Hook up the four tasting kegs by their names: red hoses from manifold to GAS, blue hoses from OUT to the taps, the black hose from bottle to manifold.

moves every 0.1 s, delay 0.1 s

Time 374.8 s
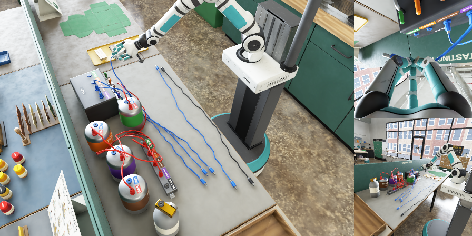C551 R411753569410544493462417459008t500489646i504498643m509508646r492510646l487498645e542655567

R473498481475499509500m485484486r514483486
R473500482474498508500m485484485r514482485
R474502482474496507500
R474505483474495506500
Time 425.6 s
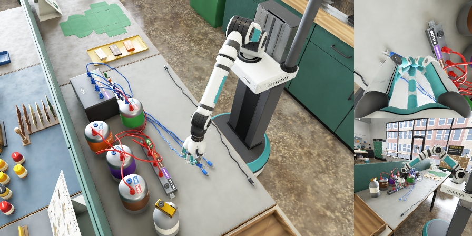C551 R518785417485596475434509575010t500488646i506498643m509509646r490510646l485496646e568666501

R478457516490484516500t500509495i493502496m490491492r510491492l513503493
R476459517491485518500l513503493
R474460518492487520500
R473462518493488521500
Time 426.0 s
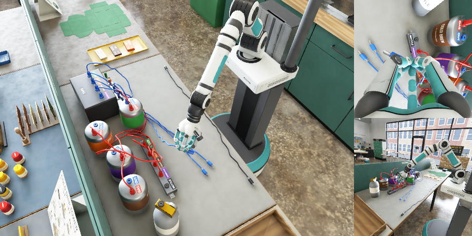C551 R507767423469584456417500556009t500488646i505498642m508509646r490509645l485496646e571651515

R473463518494489521500
R471465519495490522500r510491493
R468466520495490523500t500511494i492503495m490488491r511488491l515504491
R465467521496491523500t500513492i490504493m488486488r513486489l518505489
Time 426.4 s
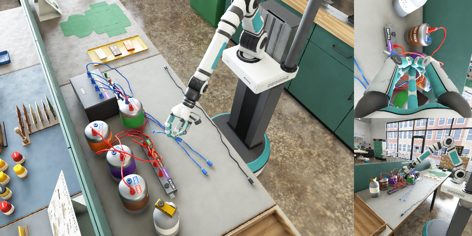C551 R494751430453567442413476543009t500488646i505498642m508509646r490509646l485496646e573644526

R463467522496491523500t500515491i487505491m486483486r515484487l521506487
R461469522495491523500t500517489i485506488m485481483r516482484l523507484
R458471522495491523500t500518488i482506486m483479481r517480481l525507482
R455474522496491523500t500519487i481507485m483479480r518479480l526508481
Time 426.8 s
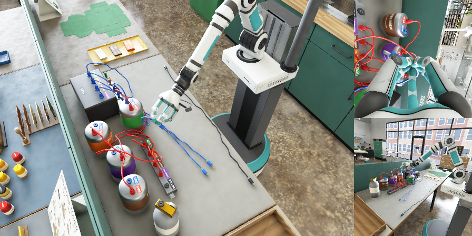C551 R477736438443544431421449533008t500489646i504498642m508508645r491509645l487496645e571642533

R453476521496490523500
R451481519496490523500
R449487516496489523500
R450497508496488521500
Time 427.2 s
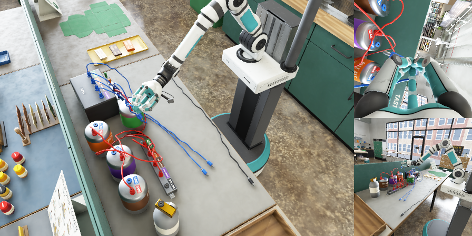C551 R455726446443519420439425526007t500489646i504498642m507508645r491509645l487496645e560646536

R454505501496488519500
R467510495497490515500
R480511491498493510500
R490508491499496505500
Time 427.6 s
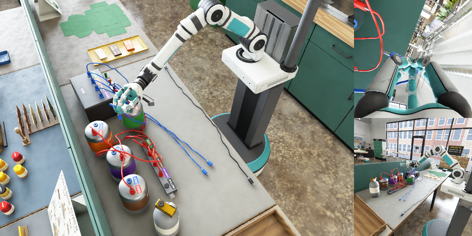C551 R438729445455502411455413520007t500489646i504498642m507508645r491509645l487496645e541663534

R496505494
R499502497
hold
hold
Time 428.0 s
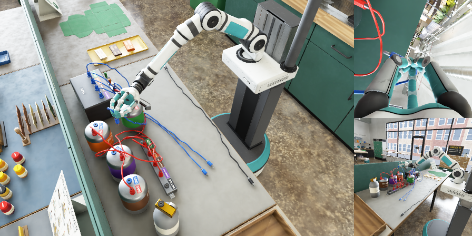C551 R436732442457501410457412520007t500489646i504498642m507508645r491509645l487496645e537669533

hold
R500510499
R498522497
R497528494
R496527492499500501500
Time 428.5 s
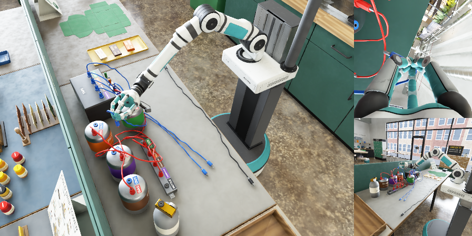C551 R435737441457501410457412520007t500489646i504498642m507508645r491509645l487496645e535672531

R495527488
R493526485t500514492i488505491m487485487r514485487l519506488
R492521484t500508496i495502497m492491493r509491493l511503494
R492516483
